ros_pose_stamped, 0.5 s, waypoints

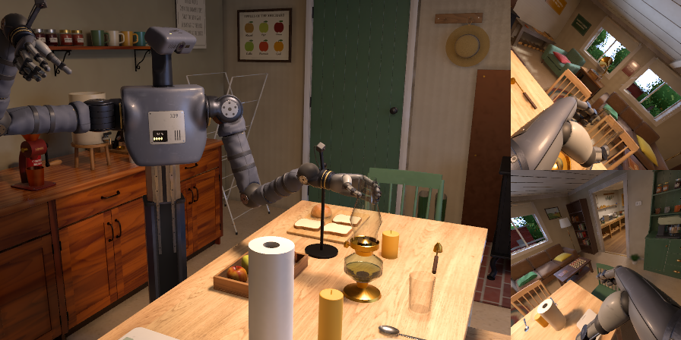R 496 -311 690, 33 69 -64, 92 -38 6, 96, tips 15 -12 123, 21 106 124, 4 106 125, -13 107 122, -28 104 102. L 597 526 327, 98 4 -17, 4 -100 0, 46, tips 15 -12 124, 20 -72 125, 4 -73 125, -12 -77 121, -27 -78 109. Camera 1838 -198 746, -93 28 -24, 29 96 0
right_pose: {position: {x: 0.4962, y: -0.3106, z: 0.6904}, orientation: {x: -0.746, y: -0.515, z: -0.366, w: 0.210}}
right_gripper: {position: 0.0960}
right_thumb: {thumb_x: 0.0149, thumb_y: -0.0120, thumb_z: 0.1231}
right_index: {index_x: 0.0211, index_y: 0.1056, index_z: 0.1242}
right_middle: {middle_x: 0.0039, middle_y: 0.1063, middle_z: 0.1253}
right_ring: {ring_x: -0.0125, ring_y: 0.1067, ring_z: 0.1216}
right_little: {little_x: -0.0281, little_y: 0.1043, little_z: 0.1022}
left_pose: {position: {x: 0.5971, y: 0.5262, z: 0.3266}, orientation: {x: -0.765, y: -0.016, z: -0.644, w: 0.013}}
left_gripper: {position: 0.0456}
left_thumb: {thumb_x: 0.0147, thumb_y: -0.0124, thumb_z: 0.1241}
left_index: {index_x: 0.0202, index_y: -0.0725, index_z: 0.1252}
left_middle: {middle_x: 0.0045, middle_y: -0.0734, middle_z: 0.1250}
left_ring: {ring_x: -0.0118, ring_y: -0.0771, ring_z: 0.1213}
left_little: {little_x: -0.0269, little_y: -0.0779, little_z: 0.1089}

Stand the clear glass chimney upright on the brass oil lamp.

right_pose: {position: {x: 0.4959, y: -0.3103, z: 0.6907}, orientation: {x: -0.746, y: -0.515, z: -0.366, w: 0.210}}
left_pose: {position: {x: 0.5967, y: 0.5264, z: 0.3156}, orientation: {x: -0.765, y: -0.016, z: -0.643, w: 0.013}}
left_gripper: {position: 0.0306}
left_thumb: {thumb_x: 0.0156, thumb_y: -0.0364, thumb_z: 0.1201}
left_index: {index_x: 0.0207, index_y: -0.0592, index_z: 0.1223}
left_middle: {middle_x: 0.0041, middle_y: -0.0660, middle_z: 0.1229}
left_ring: {ring_x: -0.0125, ring_y: -0.0752, ring_z: 0.1215}
left_little: {little_x: -0.0270, little_y: -0.0773, little_z: 0.1090}
